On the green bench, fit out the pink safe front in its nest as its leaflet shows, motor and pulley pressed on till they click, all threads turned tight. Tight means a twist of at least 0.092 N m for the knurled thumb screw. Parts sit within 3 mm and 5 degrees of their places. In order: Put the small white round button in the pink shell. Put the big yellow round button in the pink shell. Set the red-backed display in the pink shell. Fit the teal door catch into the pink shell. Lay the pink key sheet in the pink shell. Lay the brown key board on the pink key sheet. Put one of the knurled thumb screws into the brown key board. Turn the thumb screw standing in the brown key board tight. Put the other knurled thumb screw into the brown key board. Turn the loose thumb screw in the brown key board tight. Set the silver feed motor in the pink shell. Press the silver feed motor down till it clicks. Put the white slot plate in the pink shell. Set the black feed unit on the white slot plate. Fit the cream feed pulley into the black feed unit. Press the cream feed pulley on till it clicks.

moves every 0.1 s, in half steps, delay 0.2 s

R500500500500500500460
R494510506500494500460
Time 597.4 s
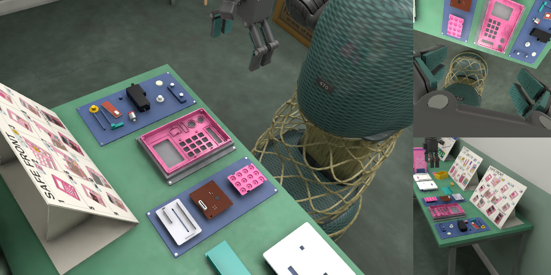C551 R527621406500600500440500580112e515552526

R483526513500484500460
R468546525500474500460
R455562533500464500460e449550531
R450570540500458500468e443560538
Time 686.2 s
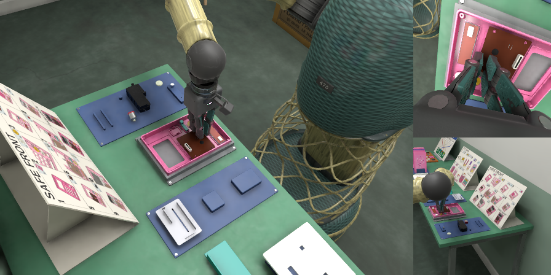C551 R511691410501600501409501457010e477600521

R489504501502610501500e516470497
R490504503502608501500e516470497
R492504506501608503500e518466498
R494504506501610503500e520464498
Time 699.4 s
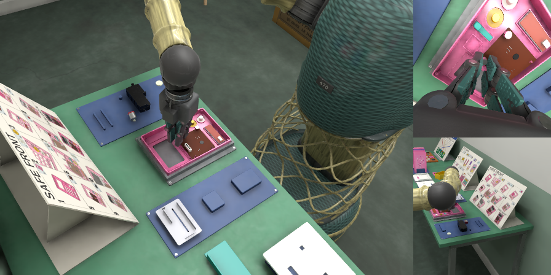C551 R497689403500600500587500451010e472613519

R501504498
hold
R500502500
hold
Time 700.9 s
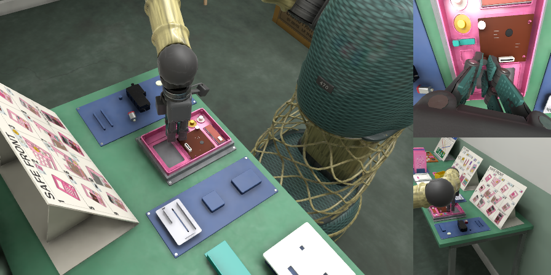C551 R496690405501600500507500400010e474607522

R506508508502606501500e511474499
R508508507502604501500e512472496
R509508505502606501500e513470494
R511508504503606499500e513470492
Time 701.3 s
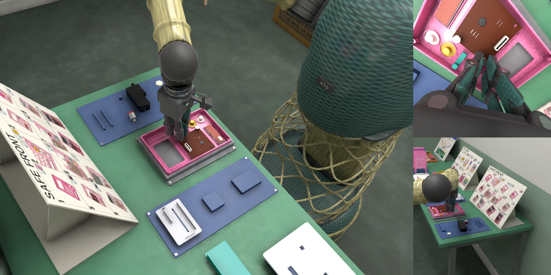C551 R496690407500600499435500424010e477601523

R512508502503606499500e515468488
R513508500502604501500e515466486
R511508498502604501500e517466482
R512508496501606498500e519464481
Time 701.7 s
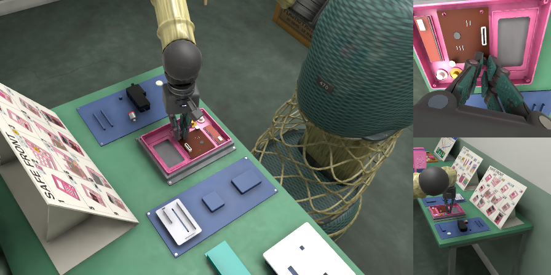C551 R499690408500600500400500493010e480594521

R511508493501606498500e520462477
R510508491501604498500e522462474
R508508490503606499500e525460470
R506508487501608498500e528458467
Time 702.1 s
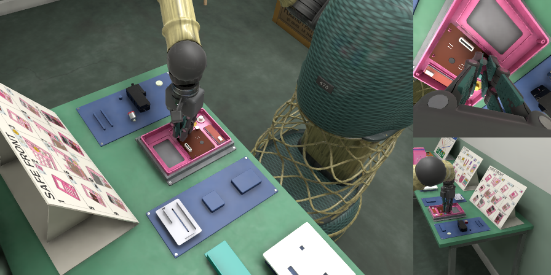C551 R501690407500600500431500572010e485585518

R506508489500588500500e522466472
R502508494500546500500
hold
R503508499
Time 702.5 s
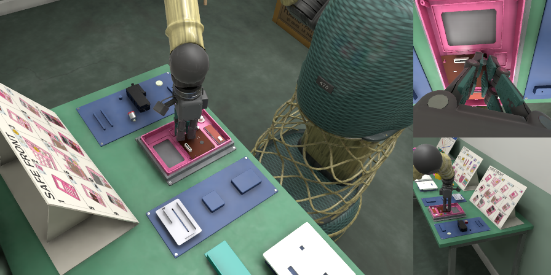C551 R502690406499600500482500598010e490578513

hold
R502506501501480498506
R501500504501438498500e481528519
R497494509501404498500e471544530
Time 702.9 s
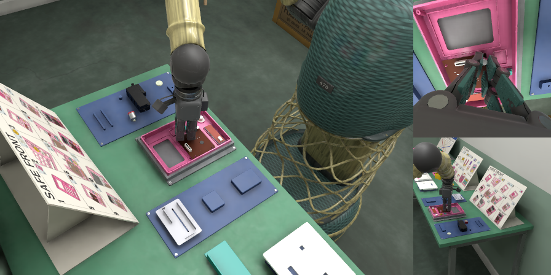C551 R502690406499600500483500598010e489578513

R492492510500394500500e470546532
R493496508498396499500e475542525
R492500504500396500500e477540520
R490502503500396500500
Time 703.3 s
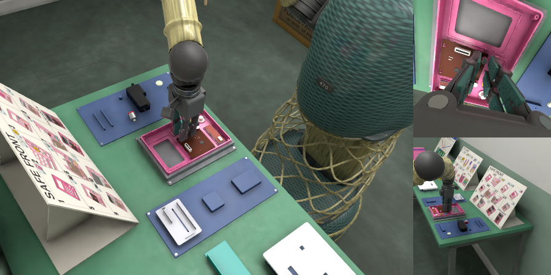C551 R501689408500600500424500565016e483588519

R489502502500396500500e480538514
R489500501500396500500e481540513
R491500497500396500500e483536507
R491500495500396500500e486532504
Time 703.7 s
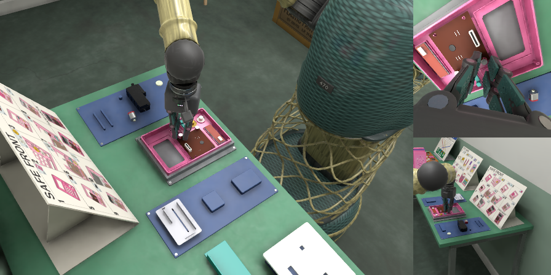C551 R498689408500600500400500493016e479596522

R492500493500396500500e486530504
R494500494500396500500e487530500
R494502492500396500500e488528498
R497502490500396500500e488526498
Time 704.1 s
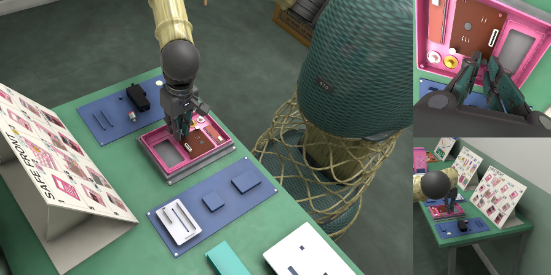C551 R496689407500600500442500418016e476603522

R499502489498396499500e489526494
R499502489498396499500e489526494
R501502490500396500500e490526492
R503502491500416500492e492520493
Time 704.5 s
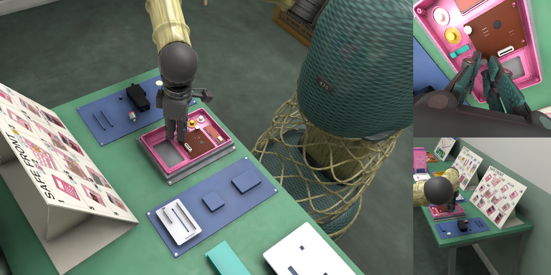C551 R496690405500600500507500400016e474608521

R503502499500492500500e500502500
R500502506500566500500e506484506
R499502510500598500500e508480507
R501504511500604500500e508478507
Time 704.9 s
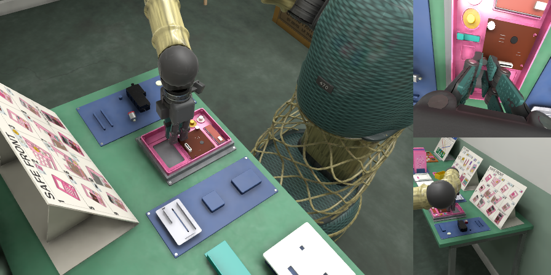C551 R496690404500600500536500407010e473609521

R502504511502606501497e509476505
R505506510502606501500e510476501
R508506509502604501500e511474499
R508506507502604501500e511472498
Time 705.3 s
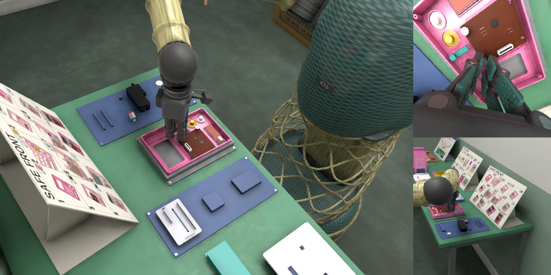C551 R496690406500600500460500408010e475604523

R509506505502604501500e512470496
R511506504502604501500e514470490
R512506502503604499500e514470490
R511506499501604498500e517466487
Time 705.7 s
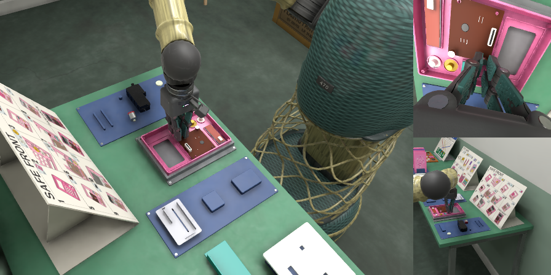C551 R498690408500600500404500472010e478598522

R511504498500604500500e518462483
R510504495502604501500e519462481
R511504493503604499500e520462477
R509504492501606498500e523460476
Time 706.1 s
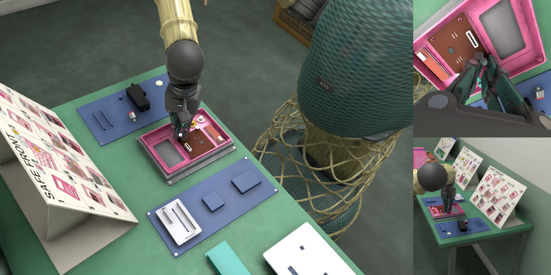C551 R500690408500600500408500539010e482590520

R508504490500606500500e526456473
R506504489502604501500e527458469
R503504492502572501500
R501504496500530500500
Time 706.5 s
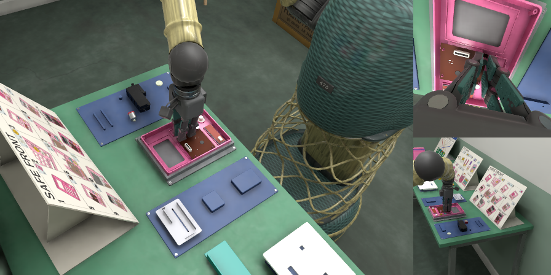C551 R502690406500600500471500596010e487581515

hold
hold
R501500504501454498506e485522514
R497494508501408498500
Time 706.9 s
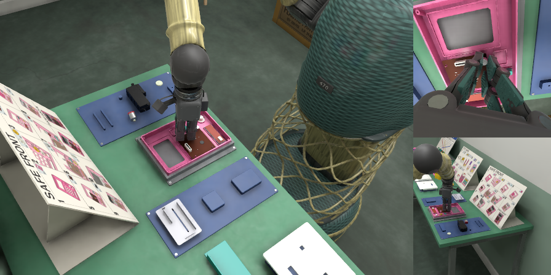C551 R502690406500600500485500599010e489579514

R495494509500392500500e471544528
R495496509500394500500e472546526
R494500506500396500500e476544521
R490500503500396500500e478538520
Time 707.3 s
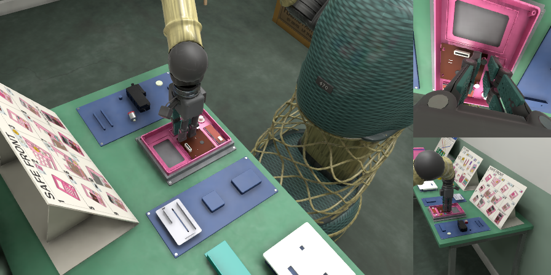C551 R501689407500600500429500571016e483588519

R490500503500396500500e480538514
R491502501500396500500e482536511
R490502499500396500500e484534509
R489500496500396500500e485532506
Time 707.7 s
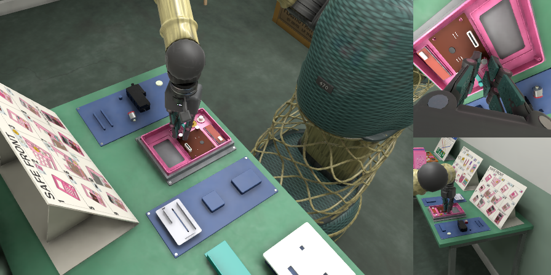C551 R499689408500600500400500500016e479596522

R491500495500396500500e486530504
R492500491500396500500e486530497
R495502490500396500500e487530496
R495500490500396500500e488526498
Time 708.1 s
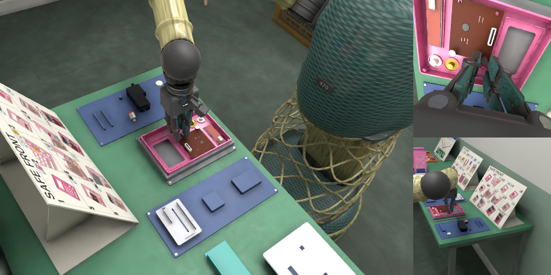C551 R497690408500600500429500430016e476603523

R497500490498396499500e491526497
R499502491498396499500e491524495
R501504490500396500500e491522495
R504502489500400500492e491524490
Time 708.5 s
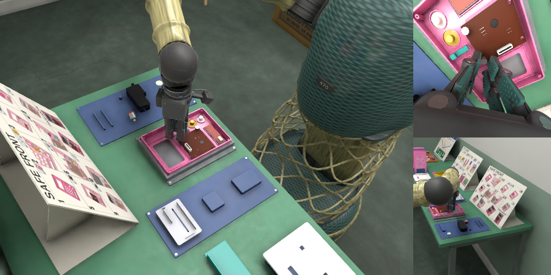C551 R496690405500600500499500400016e474609522

R504502495500460500500
R499502504500542500500
R499504510500590500500e508482509
R501504511500602500500e508484509
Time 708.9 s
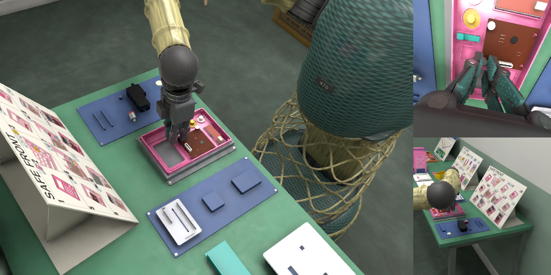C551 R496690404500600500542500409010e473610521

R502506511502604501497e508480507
R505506510502606501500e509476503
R506506508502606501500e508478501
R508506509502604501500e511472499
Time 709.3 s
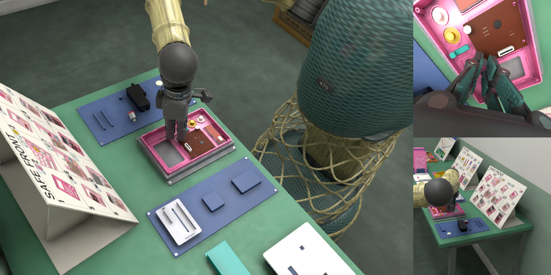C551 R496690406500600500468500405010e475606523

R510506508502604501500e511470498
R511506506503606499500e512470496
R512506502501604498500e513470492
R513506500503604499500e515468488
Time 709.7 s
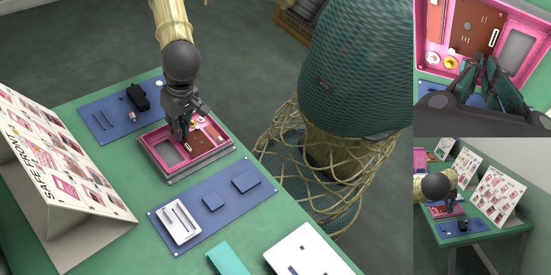C551 R497690408500600500411500455010e477599523

R511506498502604501500e516466484
R512506496502604501500e518462483
R510506495501604498500e519464481
R511506493501606498500e520462479
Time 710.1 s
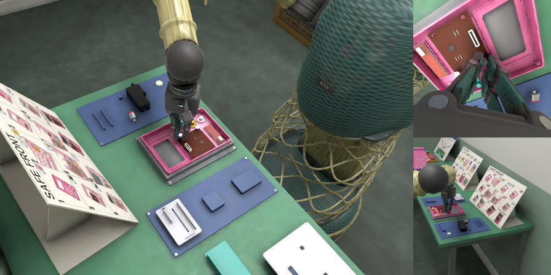C551 R500690408500600500405500531010e481592520

R509506492501606498500e524460474
R508506490503608499500e525458470
R505506491503588499500e521468475
R504506495500546500500e511484487
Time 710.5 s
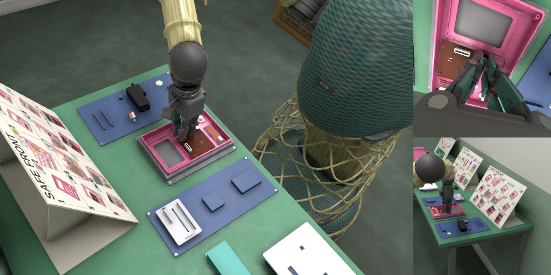C551 R501690407500600500455500589010e486583516

R503506499500514500500
hold
hold
R501500504501456498506
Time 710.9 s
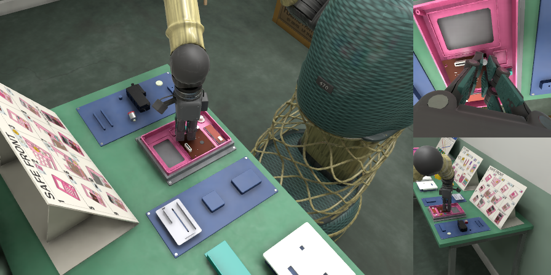C551 R502690406500600500485500599010e488580514

R499496508501412498500e477536524
R495494509500396500500e471546528
R493496508500396500500e473544525
R494500506500396500500e478538522
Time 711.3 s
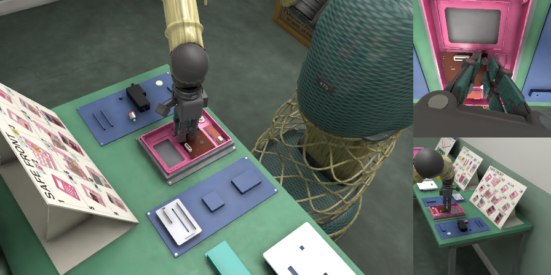C551 R501690407500600500446500584016e484587518

R492502506500396500500e480538516
R490500503500396500500e480540514
R489500501500396500500e484536511
R490500499500396500500e485534508
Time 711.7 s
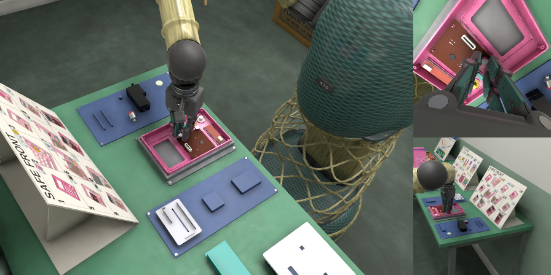C551 R499690408500600500402500522016e479595522

R491500497500396500500e485532506
R491502495500396500500e487530502
R492500493500396500500e487528500
R494498492500396500500e488526498
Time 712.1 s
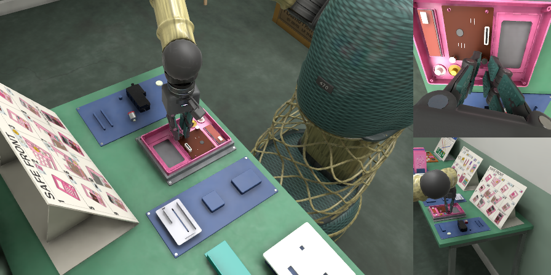C551 R497690408500600500415500447016e476602523

R497500490500396500500e489526496
R498502489498396499500e491526495
R499504489500396500500e489528494
R501502490500396500500e490524492
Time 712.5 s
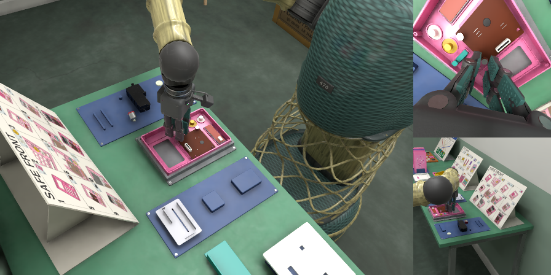C551 R496690406500600500478500403016e474608522

R503502491500398500492e492522493
R502502494500450500500
R499504502500534500500
R497504508500588500500e506482508
